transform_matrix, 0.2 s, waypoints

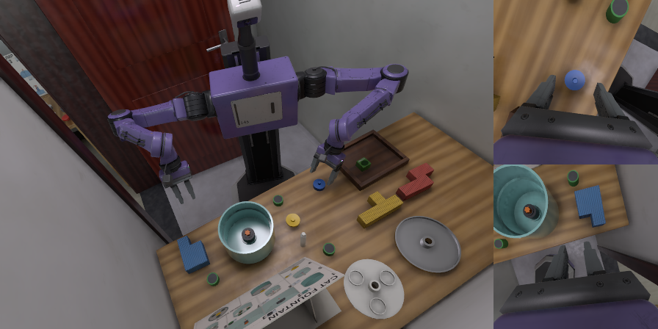R 447 -308 183, 39 9 -92, 23 -97 0, 32. L 391 194 68, 19 -30 -94, -84 -55 0, 74. Base. Camera 976 -56 983, -61 -3 -79, 14 98 -14
right matrix: 0.890 0.234 0.390 0.447 0.214 -0.972 0.095 -0.308 0.401 -0.001 -0.916 0.183; gripper: 0.032
left matrix: 0.515 -0.836 0.191 0.391 -0.781 -0.549 -0.297 0.194 0.353 0.003 -0.936 0.068; gripper: 0.074
base: 0.000 0.000 0.000

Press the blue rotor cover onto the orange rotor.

right matrix: 0.892 0.233 0.387 0.447 0.214 -0.973 0.091 -0.308 0.398 0.002 -0.918 0.183
